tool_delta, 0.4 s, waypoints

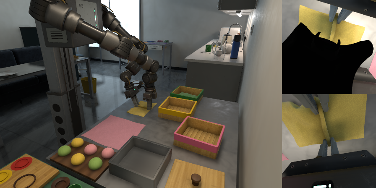R 52 534 1072, 0 100 0, 41 0 91, 12. L -32 530 1111, 36 92 -16, -41 0 -91, 11. Base. Camera 548, 0 38 93, 100 1 0

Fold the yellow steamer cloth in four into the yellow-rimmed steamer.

R499500501500500500540 L499500502500500500540 B500500500
